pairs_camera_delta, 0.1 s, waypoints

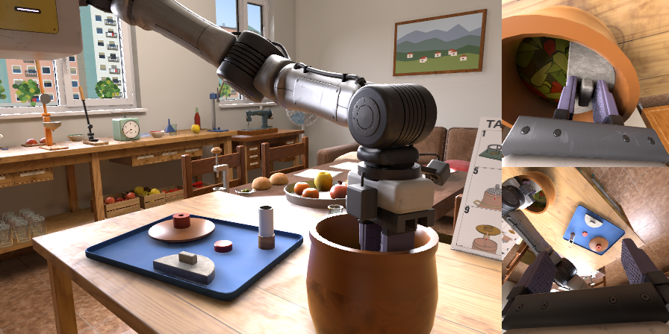R -129 -284 397, 10 95 28, -98 14 -11, 94. L 166 111 469, 3 98 18, 36 16 -92, 26. Camera 324, -3 -98 -18

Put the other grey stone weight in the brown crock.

R: position x=+0 y=+0 z=+0 | L: position x=+0 y=-21 z=-4 rotation rx=+0.0 ry=-0.4 rz=-0.2
